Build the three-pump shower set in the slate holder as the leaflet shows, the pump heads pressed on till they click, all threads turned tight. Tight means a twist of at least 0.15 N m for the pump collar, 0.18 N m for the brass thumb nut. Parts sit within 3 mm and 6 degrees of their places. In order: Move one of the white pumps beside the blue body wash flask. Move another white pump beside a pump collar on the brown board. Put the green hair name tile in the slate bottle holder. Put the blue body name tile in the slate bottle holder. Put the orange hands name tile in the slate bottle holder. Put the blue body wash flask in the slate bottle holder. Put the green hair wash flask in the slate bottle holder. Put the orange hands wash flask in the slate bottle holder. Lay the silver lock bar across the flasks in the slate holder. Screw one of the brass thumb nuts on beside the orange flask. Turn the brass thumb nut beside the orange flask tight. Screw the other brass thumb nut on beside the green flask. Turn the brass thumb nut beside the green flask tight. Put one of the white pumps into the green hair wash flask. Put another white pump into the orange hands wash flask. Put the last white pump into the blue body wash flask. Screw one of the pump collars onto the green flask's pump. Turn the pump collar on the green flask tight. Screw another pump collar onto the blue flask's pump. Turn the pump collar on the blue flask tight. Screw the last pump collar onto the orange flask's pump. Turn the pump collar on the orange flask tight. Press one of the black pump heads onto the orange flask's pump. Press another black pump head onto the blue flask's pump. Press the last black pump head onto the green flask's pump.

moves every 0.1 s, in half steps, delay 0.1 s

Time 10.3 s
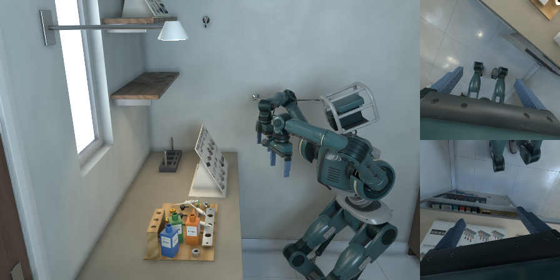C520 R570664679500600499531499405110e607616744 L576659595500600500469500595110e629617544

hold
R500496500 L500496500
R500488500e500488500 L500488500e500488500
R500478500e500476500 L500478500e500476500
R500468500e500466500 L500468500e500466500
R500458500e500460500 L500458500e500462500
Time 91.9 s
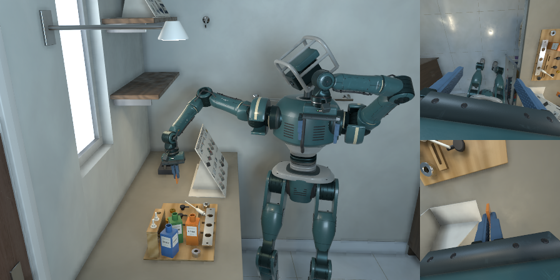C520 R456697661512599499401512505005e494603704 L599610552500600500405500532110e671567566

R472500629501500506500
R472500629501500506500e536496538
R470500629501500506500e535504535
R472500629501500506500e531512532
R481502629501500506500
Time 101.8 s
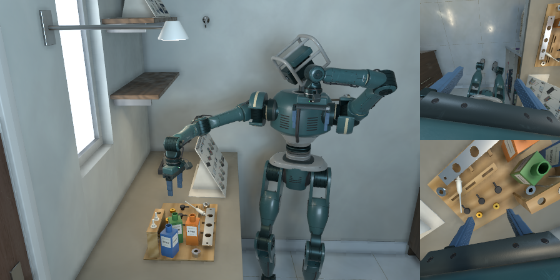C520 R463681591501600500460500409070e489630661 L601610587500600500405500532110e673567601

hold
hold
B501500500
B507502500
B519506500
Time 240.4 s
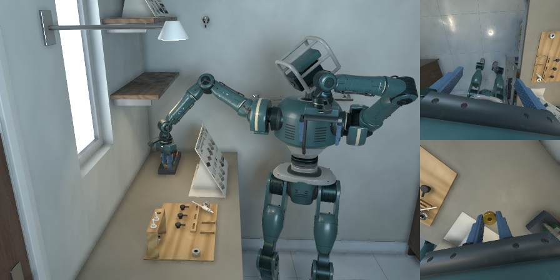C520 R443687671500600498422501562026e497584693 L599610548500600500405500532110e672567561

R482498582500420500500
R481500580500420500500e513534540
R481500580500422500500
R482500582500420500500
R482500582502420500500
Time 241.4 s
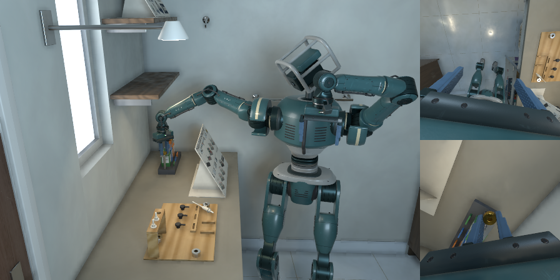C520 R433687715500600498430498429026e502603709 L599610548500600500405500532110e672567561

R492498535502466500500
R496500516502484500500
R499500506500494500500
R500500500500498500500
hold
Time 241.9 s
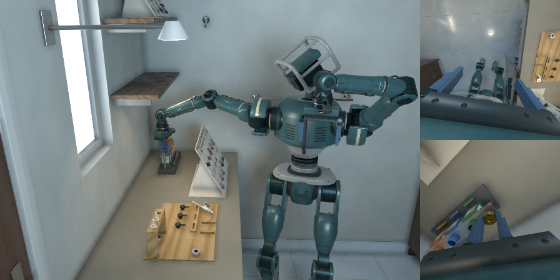C520 R432687724499600499453498412026e501608710 L599610548500600500405500532110e672567561

R500498500
hold
hold
hold
R500500502
hold
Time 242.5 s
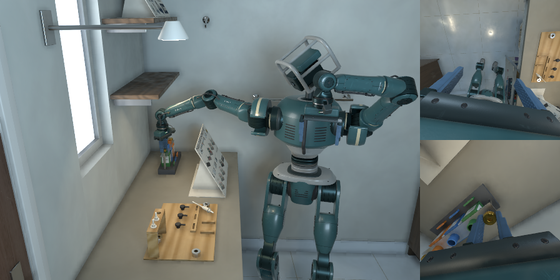C520 R431687723499600499453499412026e501608710 L599610548500600500405500532110e672567561

hold
hold
R500502500
R500506500
R500508500
R500512500
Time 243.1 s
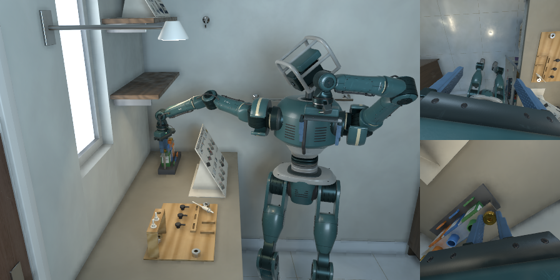C520 R431688724499600499453499412026e501609709 L599610548500600500405500532110e672567561

R500514500
R500512500
R500508500
hold
hold
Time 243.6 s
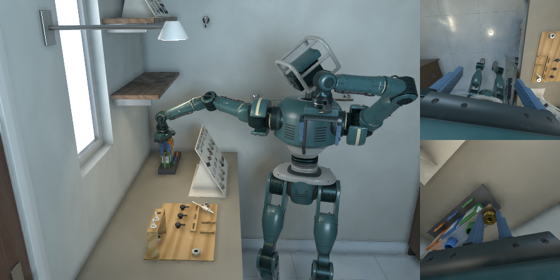C520 R431691724499600499453499412026e501610709 L599610548500600500405500532110e672567561

hold
R500502500500500500505
R500506500
R500508500
R500506500500504500500
R502504500500528500500
R502504500500558500500
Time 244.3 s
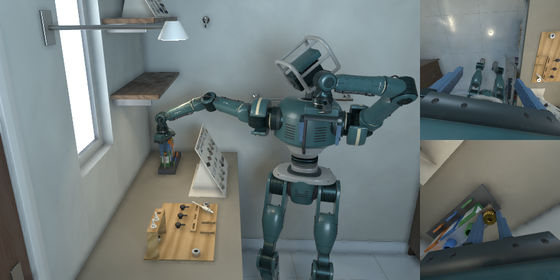C520 R431692724499600499452499412026e500611709 L599610548500600500405500532110e672567561

R502504500500584500500
R502504500500600500500
R502504500500606500500
R502504500500608500500
R502504500500608500500
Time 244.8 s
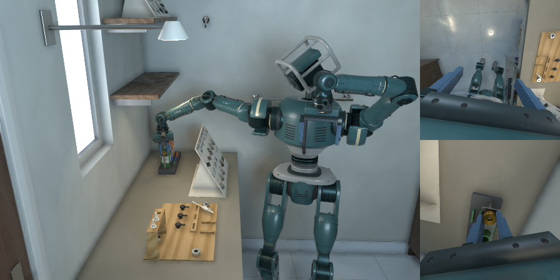C520 R431692724499600499405499469026e499609707 L599610548500600500405500532110e672567561

R502504500500608500500
R502502499500610500500
R502502499500610500500
R502502499500608500500
R502502499500608500500
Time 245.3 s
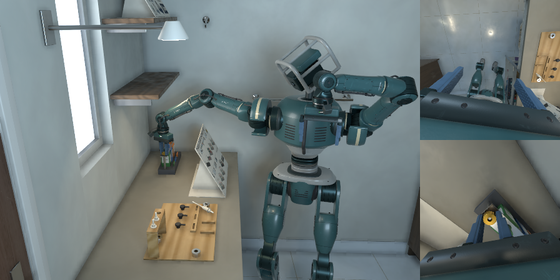C520 R432692724499600499423500564026e497605705 L599610548500600500405500532110e672567561

R502502499500608500500
R502502499500608500500
R500502498500606500500e492496490
R500502498500606498500
R500502498500608498500
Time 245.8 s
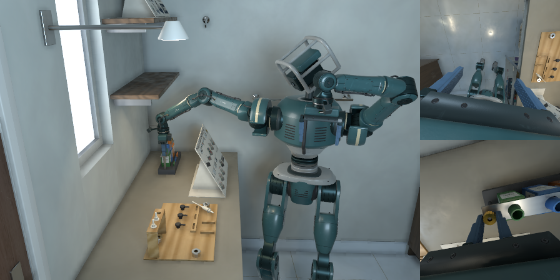C520 R432692724498600499512501599026e495602701 L599610548500600500405500532110e672567561

R500502500500608500500
R500502500500608500500
R500502500500608500500
R500502500500608500500
R500502500500608498500
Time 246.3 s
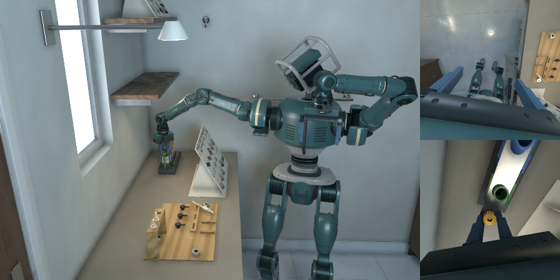C520 R431692723499600499590502543026e493601697 L599610548500600500405500532110e672567561

R500502500500606498500
R500500500500606500500
R500500500500608500500
R502500500500608500500
R501500502500608500500e492504492
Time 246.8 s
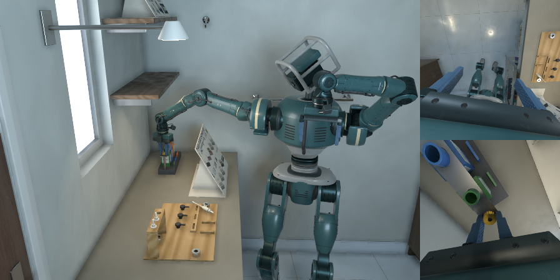C520 R431692723499600499585501447026e490601692 L599610548500600500405500532110e672567561

R501500502499604498500
R502500500500592500500
R502502500500572500510
R502502500500542500500
hold
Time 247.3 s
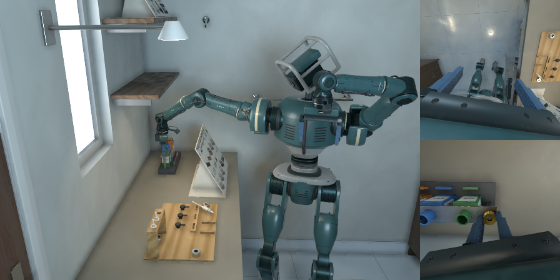C520 R431692723498600499514499401026e488601689 L599610548500600500405500532110e672567561

hold
R498498500498496500500
R500498500498474500500
R500500500500446500500
R500500500502420500500
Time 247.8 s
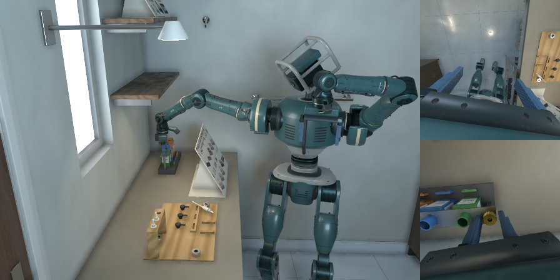C520 R431692723498600498515499401036e488602689 L599610548500600500405500532110e672567561

R500500498500404500500
R500500498500398500500
R502498500500398500500e510498519
R502500500500396500500
R502500500500396500500
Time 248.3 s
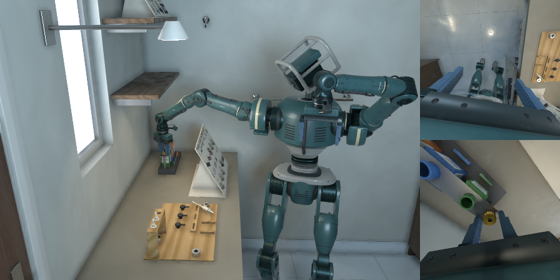C520 R431692723499600499584500446036e490601692 L599610548500600500405500532110e672567561

R500500500502398500500
R500500500500398500500
R500500500500396500500
R501498502500396500500
R502500500500398500500
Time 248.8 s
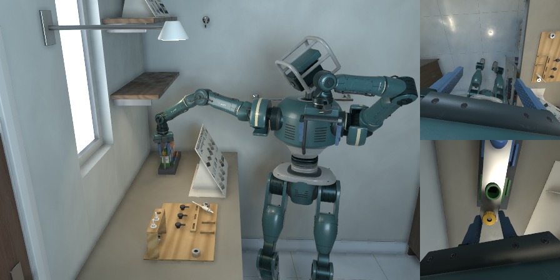C520 R432692723499600499592501539036e492602696 L599610548500600500405500532110e672567561

R500500500500398500500
R500500500500396502500e515504524
R500500502500396502500
R501500502500398500500
R500500502500398500500
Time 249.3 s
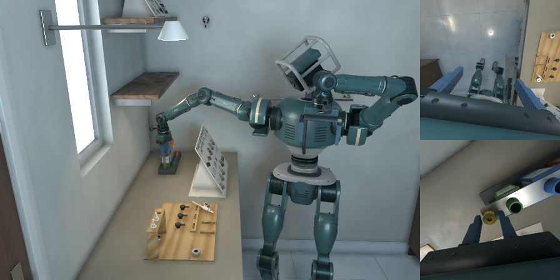C520 R432692724498600499521501598036e495602701 L599610548500600500405500532110e672567561

R500500500500398500500
R500500500500396500500
R498500500500396500500
R498500501500396500500
R500500502500398500500
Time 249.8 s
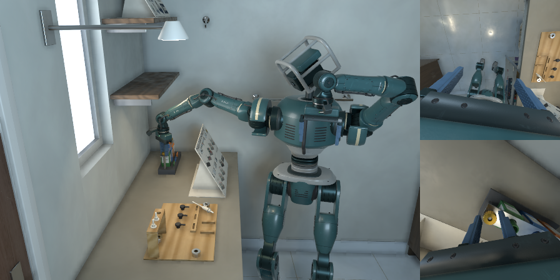C520 R432692724498600499431500573036e498605705 L599610548500600500405500532110e672567561

R500500502500400500500
R500500500500412500500
R499500498500432500495
R498500500500462500500
R500500500500486500495
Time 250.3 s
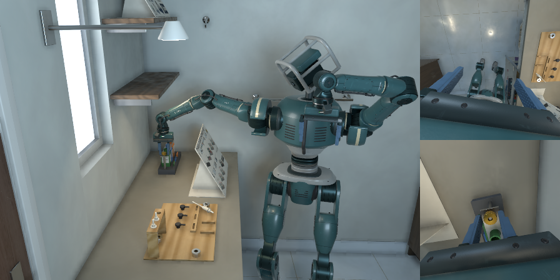C520 R432692724499600499400499498031e499607707 L599610548500600500405500532110e672567561

hold
R500500500500500500495
hold
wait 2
R502500500500528500500
R502500500500558500500
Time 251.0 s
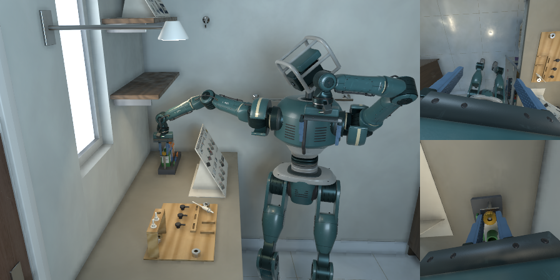C520 R432692724499600498400499492026e499608707 L599610548500600500405500532110e672567561

R502500500500582500500
R502500499500596500500
R502500499500602500500e495492495
R502500499500604500500
R502500499500604500500
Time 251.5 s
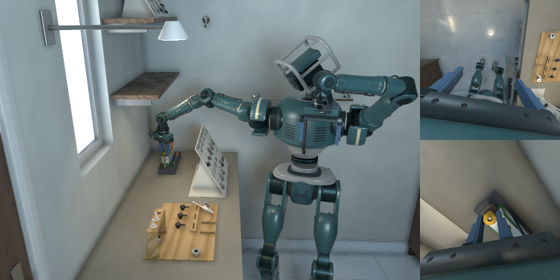C520 R432692724498600499422499562026e498605705 L599610548500600500405500532110e672567561

R502500499500604498500
R502500499500604500500
R502500499500604500500
R500500498500604500500
R500500498499604498500
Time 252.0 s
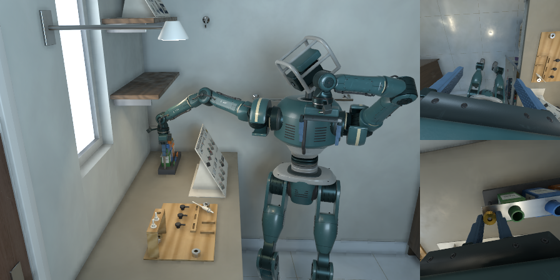C520 R432692724498600500507501600026e496602702 L599610548500600500405500532110e672567561

R500500498498606500500
R500500500500606500500
R500500500500604500500
R500500500500604500500
R500500500500604498500
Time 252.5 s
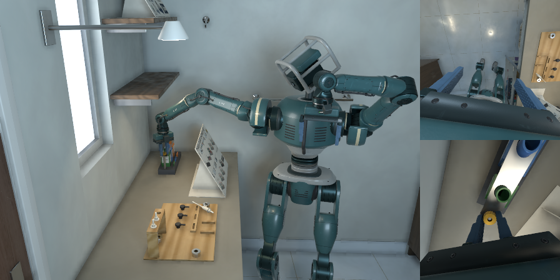C520 R431692723499600499586502550026e493601697 L599610548500600500405500532110e672567561

R500500500500604498500
R500500500500604500500
R500500500500604500500e494500490
R500500500500604500500
R500500500500604500500
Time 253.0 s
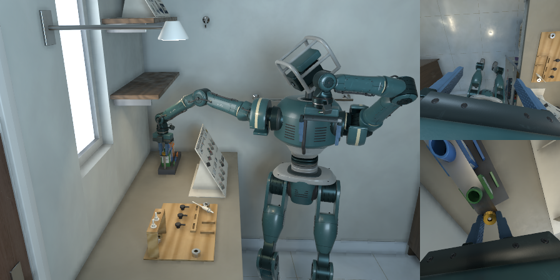C520 R431692723499600499590501457026e490601693 L599610548500600500405500532110e672567561

R502500500500604498500
R502500500500602498500
R502500500500588500500
R502500500500570500510
R502500500500540500500
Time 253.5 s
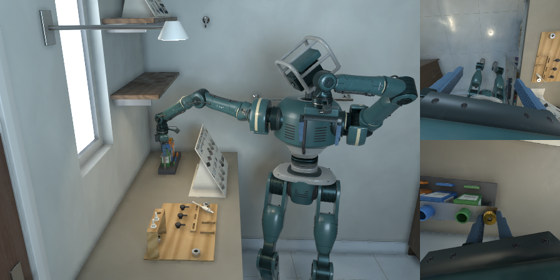C520 R431692723498600499521500402026e488602689 L599610548500600500405500532110e672567561

hold
hold
R498500500500496500500
R500500500500474500500
R500502500500446500500
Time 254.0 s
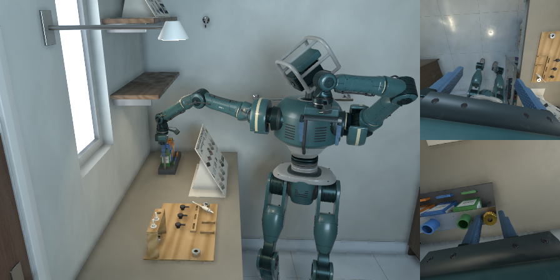C520 R431692723498600499504499400036e488602688 L599610548500600500405500532110e672567561

R500500500500420500500
R500498498500404500500e510496519
R502498499500398500500
R500500500500398500500
R500500500500398500500
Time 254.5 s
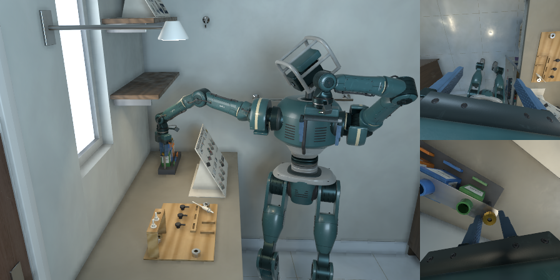C520 R431692723499600499570500428036e490601692 L599610548500600500405500532110e672567561

R500500500500398500500
R502500500500396500500
R502500500500396500500
R502500500500398500500
R500500500500398500500
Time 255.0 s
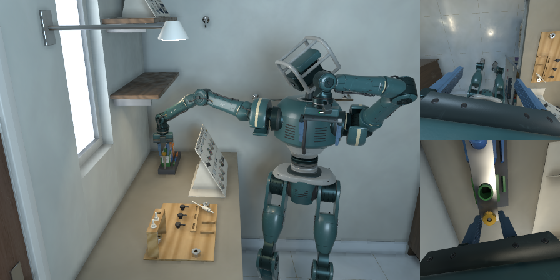C520 R432692723499600499599501516036e492601695 L599610548500600500405500532110e672567561

R500500500500396500500
R500500500500396500500e516504520
R500500500500398500500
R500500502500398500500
R501500502500396500500
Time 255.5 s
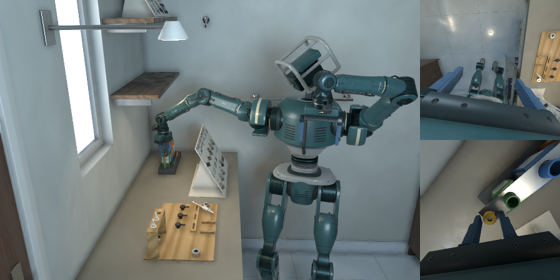C520 R432692723499600499544501590036e494603700 L599610548500600500405500532110e672567561

R500500500500396502500
R500500502500398502500
R500500502500398500500
R500500500500396500500
R498500500500396500500
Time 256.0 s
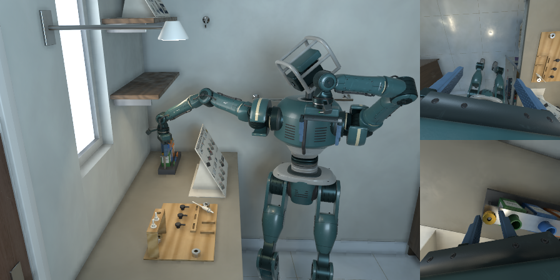C520 R432692724499600499451500587036e497604704 L599610548500600500405500532110e672567561

R500500500500396500500
R500500502500400500500
R498500500500414500500
R498500500500432500495
R500500500500460500500
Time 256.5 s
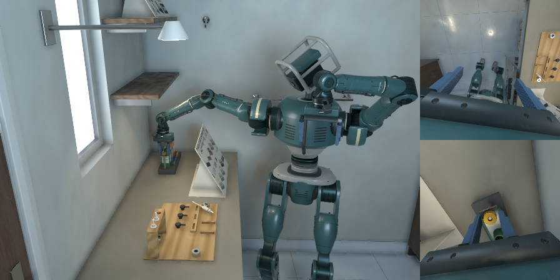C520 R432692724499600499401499515036e499607707 L599610548500600500405500532110e672567561

R500500500500486500495
hold
R500500500500502500495
hold
R500500500500500500500
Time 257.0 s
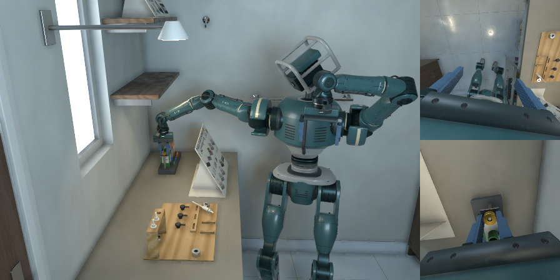C520 R432692724499600499400499497026e499608707 L599610548500600500405500532110e672567561

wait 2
R502500500500526500500
R502500500500556500500
R502500500500580500500
R502500500500596500500
R502500500500602500500e498490493
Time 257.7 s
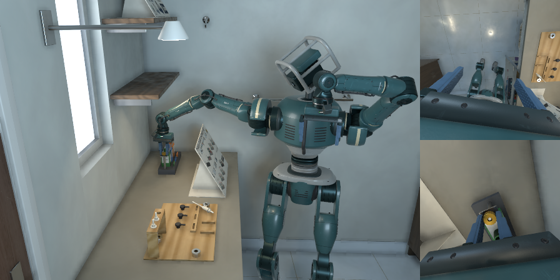C520 R432692724498600499405499532026e498606706 L599610548500600500405500532110e672567561

R502500500500602500500
R502500500500602498500
R502500499500604498500
R502500499500604500500
R502500499500602500500
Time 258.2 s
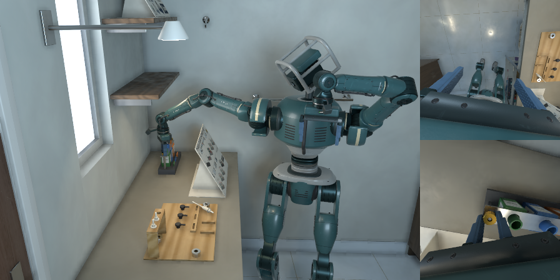C520 R432692724499600499472500596026e496604703 L599610548500600500405500532110e672567561

R502500499500602500500
R500500498500604498500
R500500498500604498500
R500500498500604500500
R500500500500604500500
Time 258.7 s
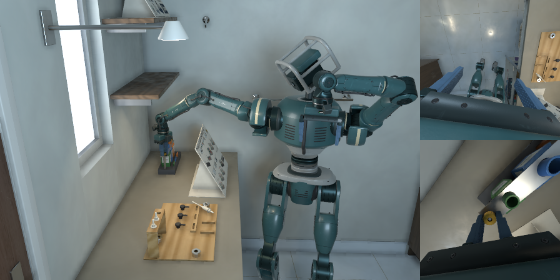C520 R432692723499600499563501578026e494602699 L599610548500600500405500532110e672567561

R500500500500602500500
R500500500500602500500e492500490
R500500500500604500500
R500500500500604500500
R500500500500602500500
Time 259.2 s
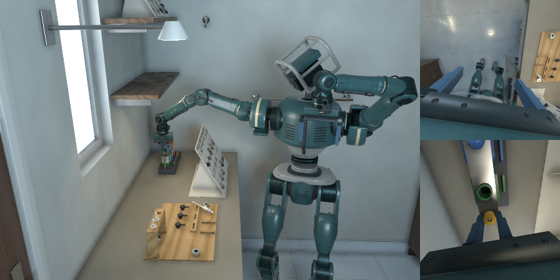C520 R431692723499600499600501493026e491601695 L599610548500600500405500532110e672567561

R500500500500602500500
R500500500498604500500
R500500500498604500500
R500500500500600500500
R500500500500586498500
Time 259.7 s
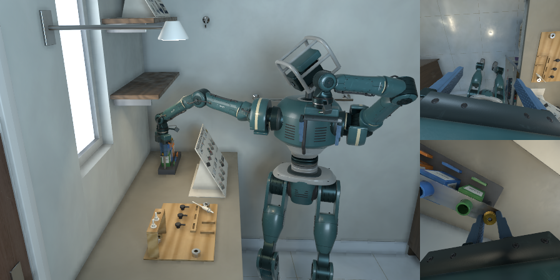C520 R431692723498600499552500414026e489602690 L599610548500600500405500532110e672567561

R500500500500570498510
R500500500500540500500
hold
hold
hold
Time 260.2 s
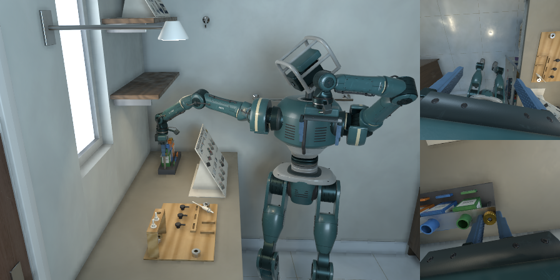C520 R431692723499600499503499400026e488602688 L599610548500600500405500532110e672567561

hold
hold
hold
R500500500500496500500
R500500500500474500500
